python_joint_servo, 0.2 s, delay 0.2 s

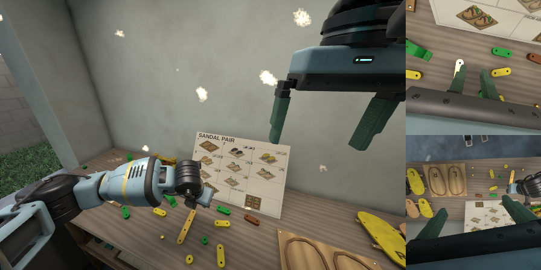R joints 148 28 -78 91 -57 115 -107, 412 -129 451, 0 0 -100, 0 100 0, 110. L joints 102 30 -83 106 -120 84 62, 540 85 97, 37 -8 -93, -24 -97 -1, 29. Torso joints 426. Base. Camera 195 15 547, 89 15 -43, 16 -99 0
right.servo_j([2.584, 0.487, -1.357, 1.581, -0.995, 2.010, -1.859])
right.gripper.move(0.110)
left.servo_j([1.777, 0.515, -1.447, 1.843, -2.100, 1.458, 1.074])
left.gripper.move(0.029)
torso.move(0.426)
base.move(0.000, 0.000, 0.000)

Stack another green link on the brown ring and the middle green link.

right.servo_j([2.584, 0.486, -1.357, 1.581, -0.994, 2.010, -1.858])
left.servo_j([1.787, 0.263, -1.486, 1.593, -2.131, 1.427, 1.086])
